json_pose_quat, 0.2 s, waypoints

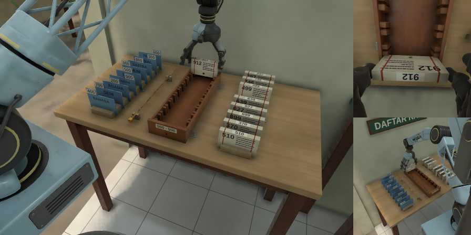R 885 -35 103, 0 1 -100, -13 99 1, 119, tips 0 -75 177, 30 95 176, 0 67 178, -30 95 176. Base. Camera -18 -456 613, 65 41 -64, 52 -85 -2
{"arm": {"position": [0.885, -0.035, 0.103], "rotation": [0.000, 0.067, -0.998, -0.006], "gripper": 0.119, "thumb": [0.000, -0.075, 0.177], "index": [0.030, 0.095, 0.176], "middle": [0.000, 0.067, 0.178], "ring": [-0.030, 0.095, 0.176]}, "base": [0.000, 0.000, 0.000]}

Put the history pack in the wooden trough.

{"arm": {"position": [0.885, -0.035, 0.087], "gripper": 0.104, "thumb": [0.000, -0.065, 0.178], "middle": [0.000, 0.052, 0.179]}}
